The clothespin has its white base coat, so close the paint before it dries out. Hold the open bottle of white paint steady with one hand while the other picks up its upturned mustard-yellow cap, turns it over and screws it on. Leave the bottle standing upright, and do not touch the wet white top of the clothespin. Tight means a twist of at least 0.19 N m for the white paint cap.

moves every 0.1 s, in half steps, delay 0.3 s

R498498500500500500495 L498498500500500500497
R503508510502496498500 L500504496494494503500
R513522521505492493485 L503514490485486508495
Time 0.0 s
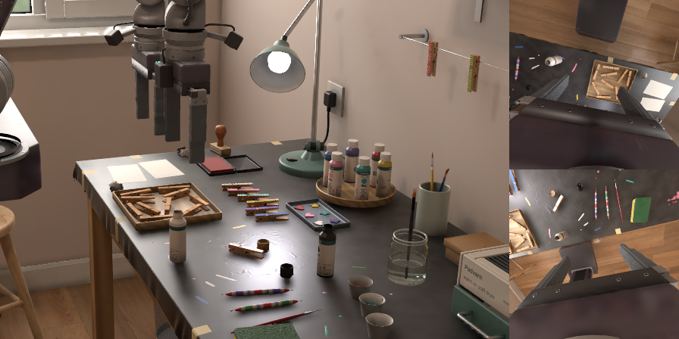C520 R472611582500600500540500408110e415515575 L450622655500600500461500592110e395523657

R525540539509486491500 L510528483472476516500
R537558554512478486491 L515540476458466523494
R544568563514474484500 L519546472453458526500
R546570565516474482490 L519546472451458526495
R544570565516474482500 L518544470451458526500
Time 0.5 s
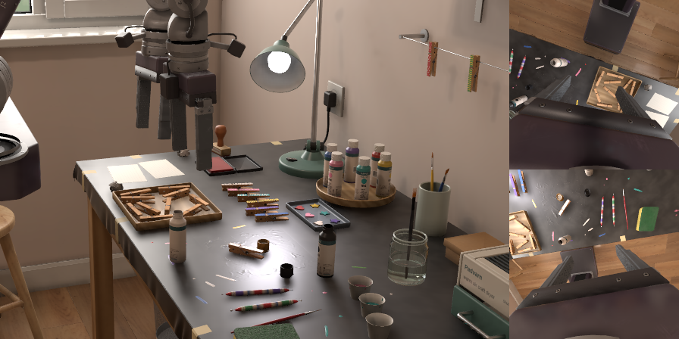C520 R477619589505600506549503413086e420517577 L452628652491598480445511583096e403530661

R542570565516474482490 L516544468451456526493
R542568565518474482500 L516546468451456526500
R544568565518474482491 L517546470451456526495
R546568565516474480500 L518546470451456526500
R546570565516474480490 L518546470451456526494
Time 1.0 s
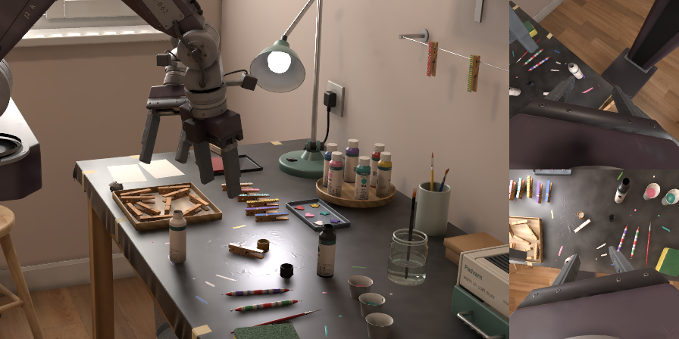C520 R489638606516596522569505428066e435527582 L458640644485576436415523547084e417551674

R546570565518474482500 L516546468451456526500
R546568565518474482495 L516546468451456528497
R539558556516478484500 L515540472456462523500
R532544545512482486500 L510532479466470518500
R519524528509488489500 L505518487479482511500
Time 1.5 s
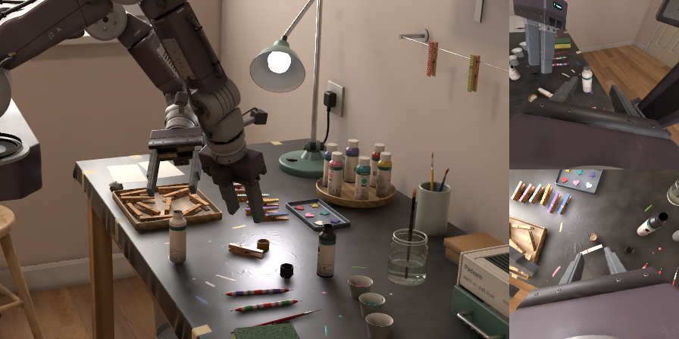C520 R501658623522589540584503446042e451544587 L463652636502538408401510502070e422578683

R510508513 L501506494493492505500
R502498504502500498500
hold
hold
hold
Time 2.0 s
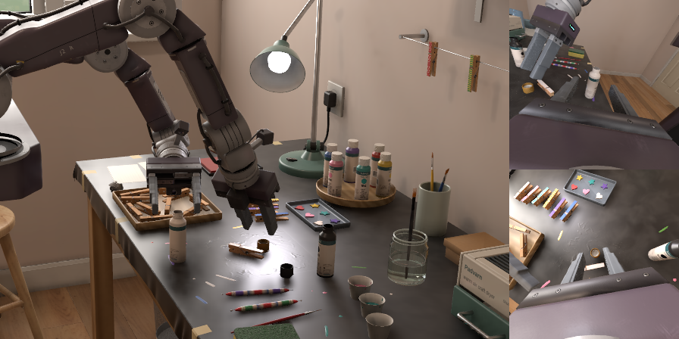C520 R506664630524585547589500454042e455553589 L465657633513523404401500486070e422589685

hold
R496496498 L496498498
hold
L496498498
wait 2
R498500502500500500496 L498498498500500500497
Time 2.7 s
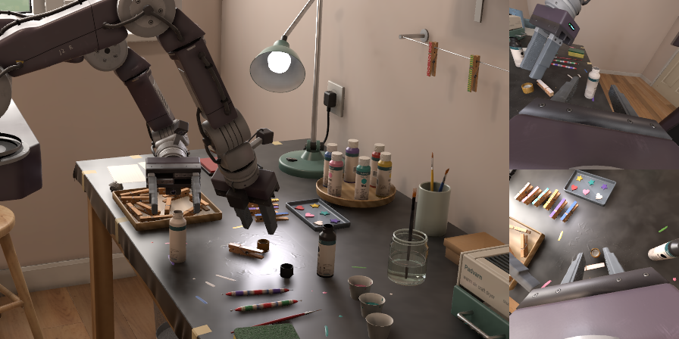C520 R506664630524585547589500454042e455553588 L465657632513523404401500486070e422589685

R501510506 L499504488
R503522510500500500496 L501512474
R505532511 L505520457500500500495
R507536511 L508524447500500500489
R505532507 L507524445
R500526502 L504522449500498498497
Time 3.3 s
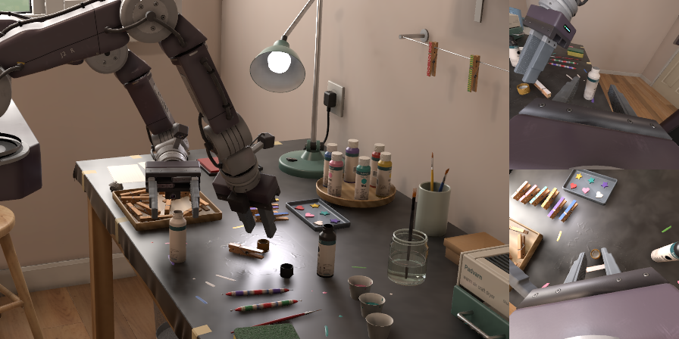C520 R507669631524585547589500454034e457557590 L465659627513523404401500487062e423591681

R498518500 L502514464
R498512500 L501504478
L501500490500500500500
hold
hold
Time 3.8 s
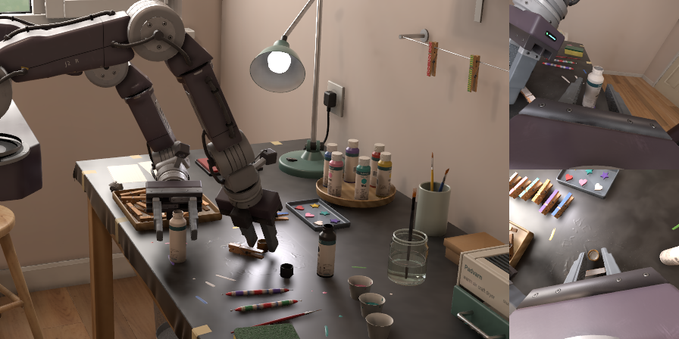C520 R508675632524585547589500454034e458563591 L467664616513523404401500486053e424595674

R498498500500500500484 L498498500500500500473
hold
hold
hold
hold
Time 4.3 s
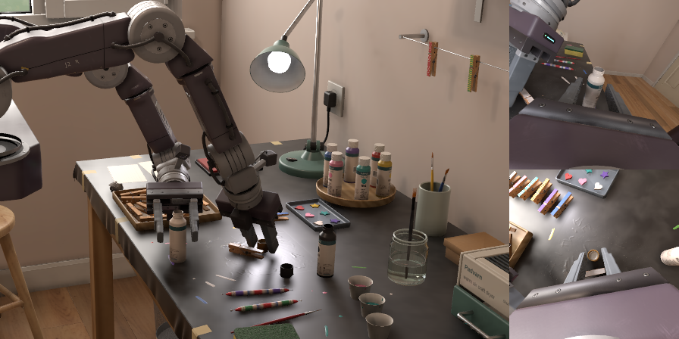C520 R508675632524585547589500454023e458563591 L467664616513523404401500486035e424595674

hold
R496484500500502502500
R496472498501508508500
R495466489505524526500
R491470479509540541500
R490474467509552555500
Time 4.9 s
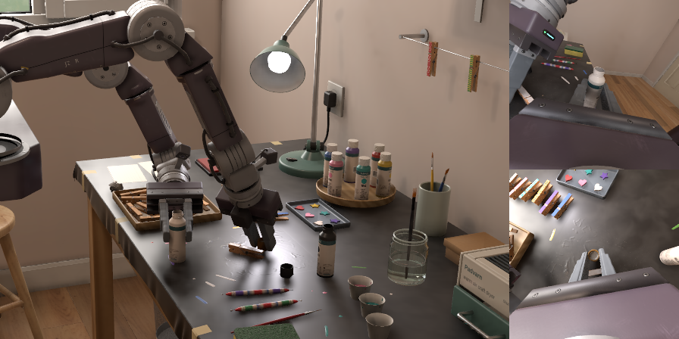C520 R508673632523585547587503452023e458561591 L467664616513523404401500487030e424595674

R489476459510562565500
R487478455511568571500
R485480458513570573500
R485486458513570573500
R487492457513570573500
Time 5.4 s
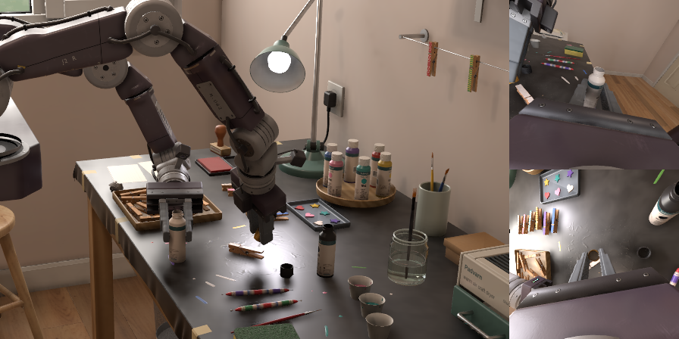C520 R506666624502588548544543421023e459561583 L467664616513523404401500486030e424595674

R487498457513570571500
R487504459513568571500
R487512459513568571500
R487518459513570571500
R485520460513570571500
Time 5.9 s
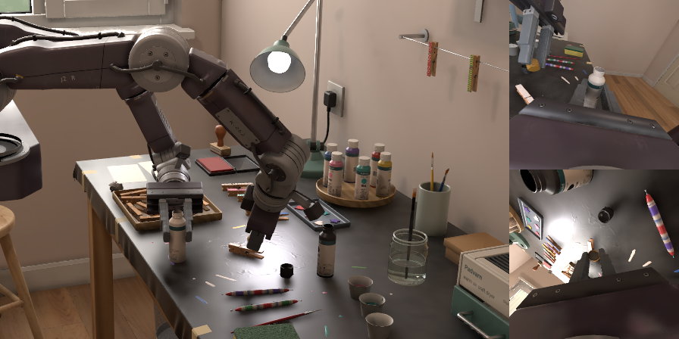C520 R503665612483576563458552426023e463574570 L467664616513523404401500486030e424595674

R487520459513568571500
R490522467511558561500
R491526479507542543500
R495524489503526526500
R496518497501512512511
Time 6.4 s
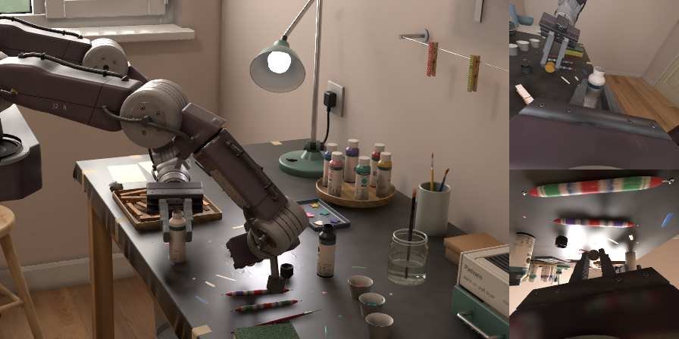C520 R500670602485556581404512474023e462591557 L467664615513523404401500486030e424595674

R498510500
R498504502
R500500502490500497500
R498498500475500497500
R498498500459500493500
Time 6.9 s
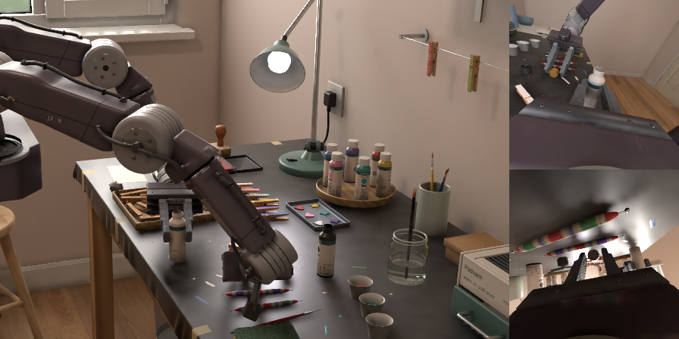C520 R499675600488553584401500486034e461597555 L467664615513523404401500486030e424595674

R496498500442500491500
R496496500433500492500
R496494498428500491500
R496496498428498491500
R498498498428498491500
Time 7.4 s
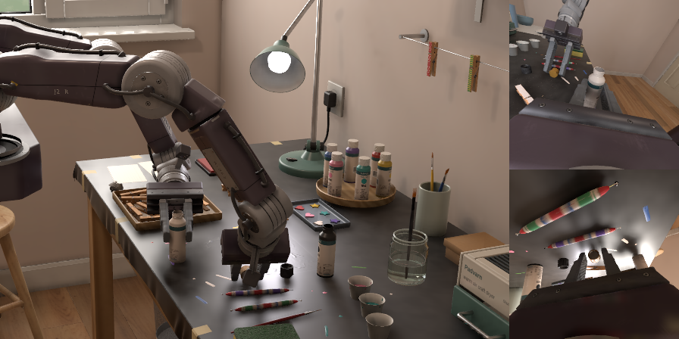C520 R499675600492582557401500486034e463571565 L467664615513523404401500487030e424595674

R500498500428500491500
R500498500428500489500
R500500500428500489500
R500502498428500489500
R502500496436500490500
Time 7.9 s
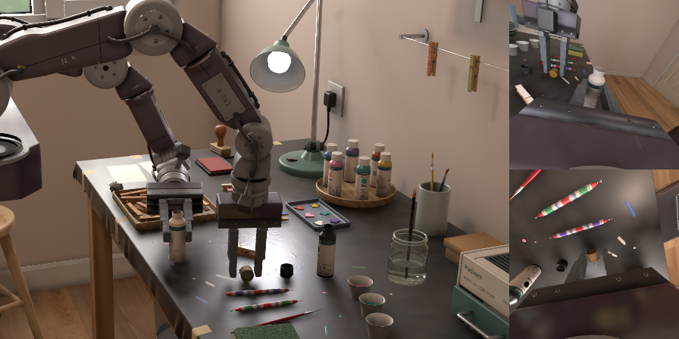C520 R499675600500600498401499485034e457559590 L467664615513523404401500486030e424595674

R502498496448502490500
R500498496467502494500
hold
hold
hold
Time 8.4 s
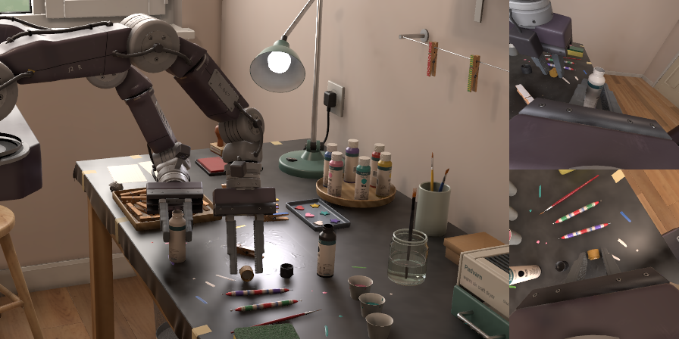C520 R500675600507587451401500486034e453574608 L467664616513523404401500486030e424595674

R498498498500500500484
hold
hold
hold
hold
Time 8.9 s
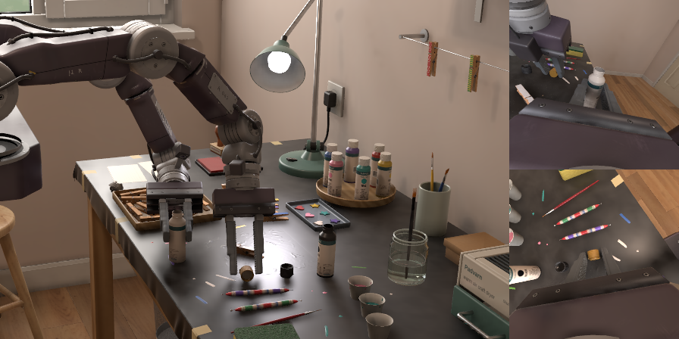C520 R499675600507586450401500486024e453574609 L467664616513523404401500486030e424595674

R494488503506496503500
R487472506517490510500
R475450513533482520500
R466430518548474528500
R455426524556470533500
R441434531561468535500
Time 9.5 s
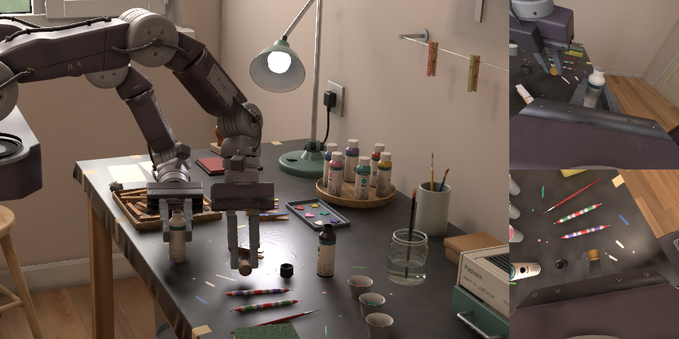C520 R497670601504592461402495479024e453564605 L467664616513523404401500487030e424595674

R434442538561466537500
R433444542563466539500
R431446543565466538500
R431446543565466538500
R436462540558468533500
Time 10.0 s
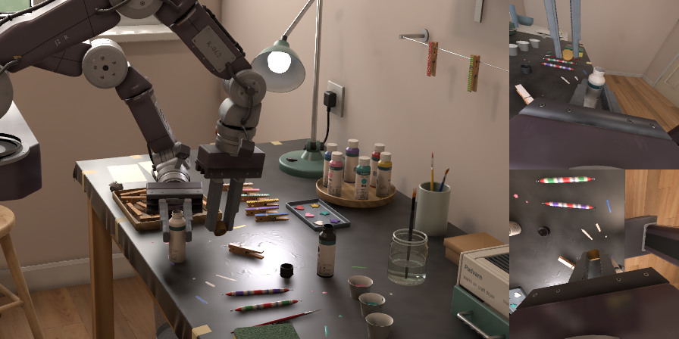C520 R483653609479597509417487446024e451545589 L467664616513523404401500486030e424595674

R442488535550474528500
R451506528537480522500
R464512520524486515500
R479508513513492508500
hold
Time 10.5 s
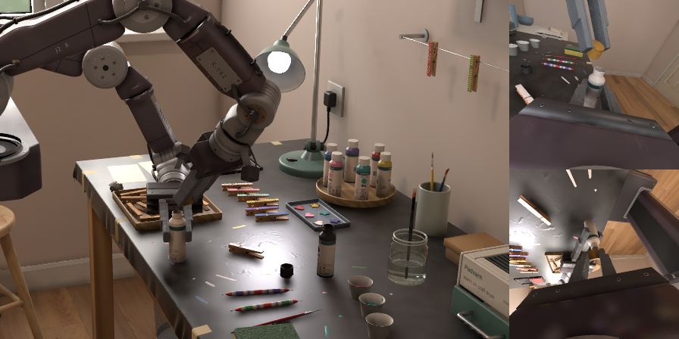C520 R467647619448575541436498423024e456553583 L467664616513523404401500486030e424595674

hold
R496500500
R496508498498502502500
R496516498497502504500
R498514498
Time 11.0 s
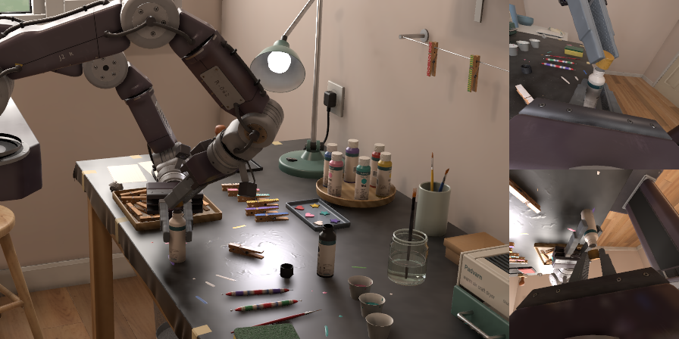C520 R465648620444570544439500421024e458556583 L467664616513523404401500486030e424595674

R500506498
R503500496
R505498493500500500500
R503500496503500506500
R502502498507500511500
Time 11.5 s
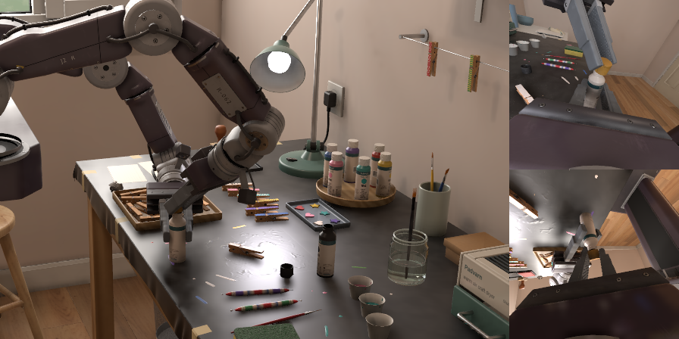C520 R465651619443570543438497422024e459559583 L467664616513523404401500486030e424595674

R500504498512500515500
R498506498514500518500
R496506500516500518500
R496504500514500516500
R496500502509500511500
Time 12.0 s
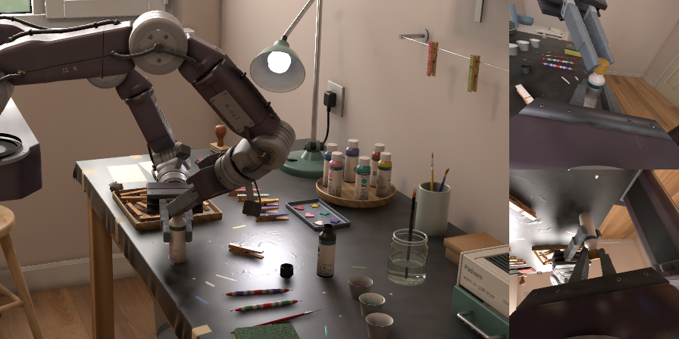C520 R466652619435559548438497421024e462569580 L467664615513523404401500486030e424595674

R496500500
hold
hold
R496500500498500500514
hold
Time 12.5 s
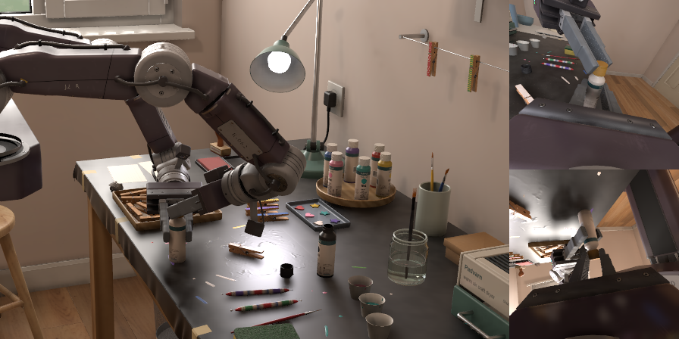C520 R466652619431550552439498421024e464578579 L467664615513523404401500486030e424595674

hold
hold
R498498502498492496500
R498498502497480488500
R498498500495462478500
R496498500492446471500
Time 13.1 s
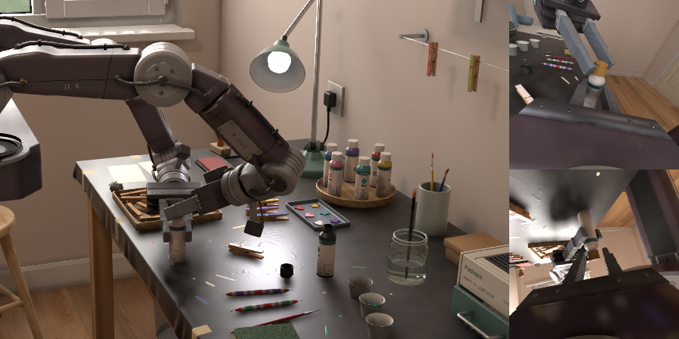C520 R466653619431551551439497421038e463578579 L467664615513523404401500486030e424595674

R496498500490436465500
R498498500489432463500
R498498500493430461500
R498500500501430460500
R500500500509428461500
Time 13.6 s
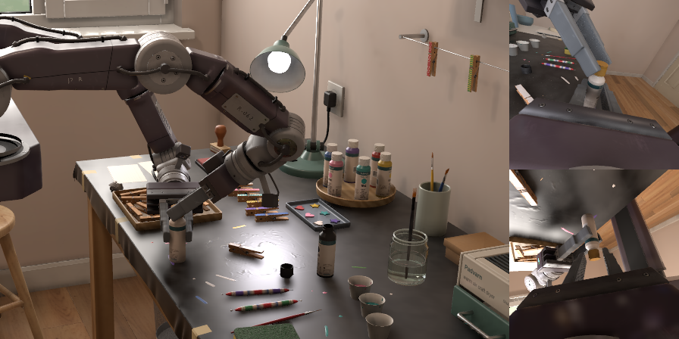C520 R466653619430569517478502402038e460572594 L467664615513523404401500486030e424595674

R500498498511426460500
R500498498515424460500
R498500500522424463500
R500502500528422466500
R500502498533420470500
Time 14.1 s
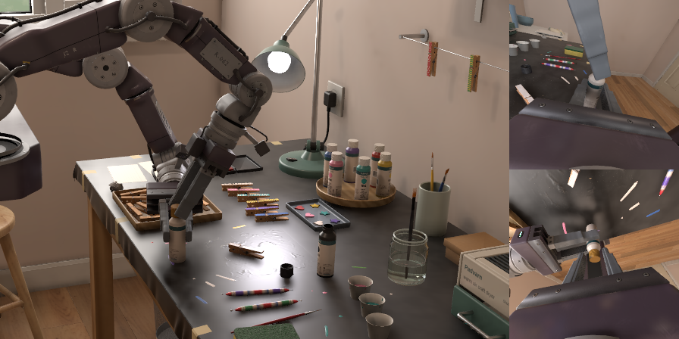C520 R466653619461591484543503410038e447550605 L467664616513523404401500487030e424595674

R498502498531428476500
R498500498526444481500
R500500500517464488500
hold
hold
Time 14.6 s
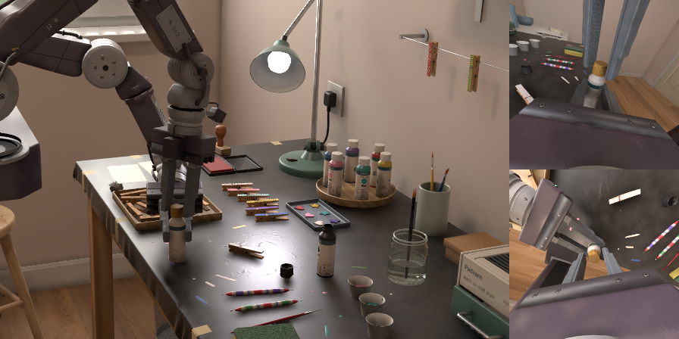C520 R466654619496600495591502459038e436534600 L467664616513523404401500487030e424595674

R498500498500500500500
hold
hold
R498498500500500500496
R498500502500500500480
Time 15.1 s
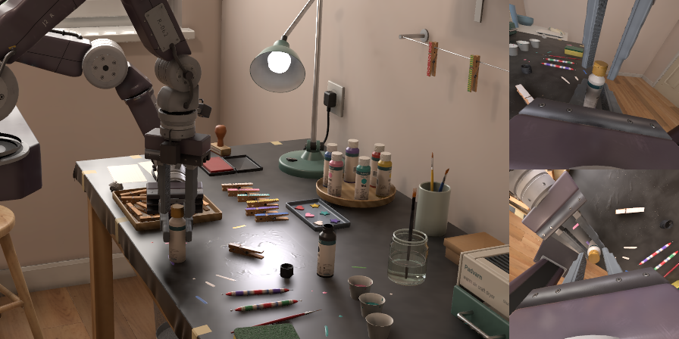C520 R466654619500600500595500469038e436533599 L467664616513523404401500486030e424595674

hold
hold
hold
R500500500500508500500
R500500500500544500500
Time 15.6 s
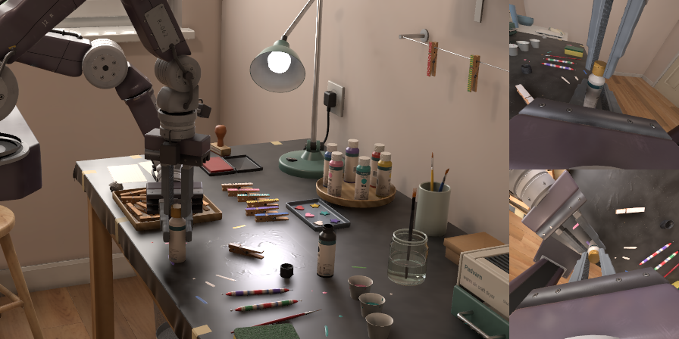C520 R466654619500600500595500469023e436533599 L467664616513523404401500486030e424595674

R498500500500584500500
R498500500500606500500
R498500500500610500500
R498500500500610500500
R498500500500610500500
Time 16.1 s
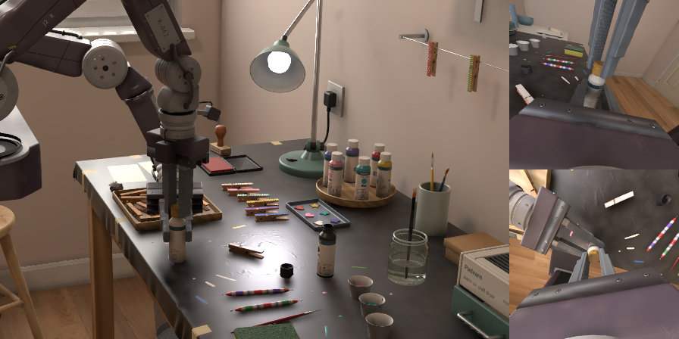C520 R466654619500600500568500427023e436533600 L467664616513523404401500486030e424595674

R498500500500612500500
R498500500500612500500
R498500500500610500500
R498500500500610500500
R498500500500610500500
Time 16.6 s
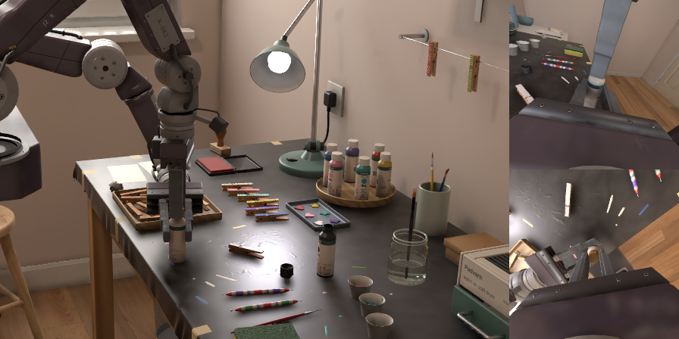C520 R466654619500600500475500403023e436533600 L467664616513523403401500486030e424595674

R498500500500610500500
R498500500500610500500
R498500500500612500500
R498500500502612500500
R498500500502610500500
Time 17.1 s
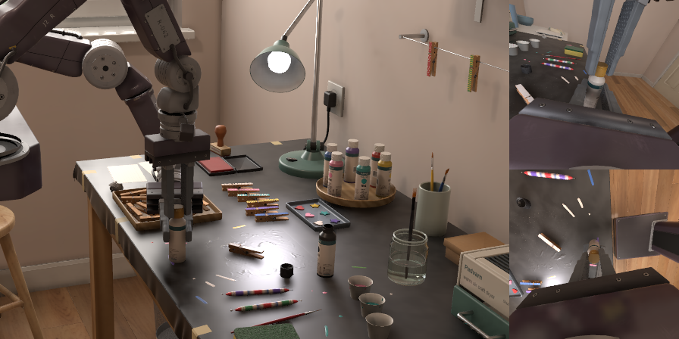C520 R466654619500600500405500469023e436534600 L467664616513523404401500486030e424595674

R498500500500610500500
R500500500500604500510
R500500500500566500509
hold
R498500500500504500500
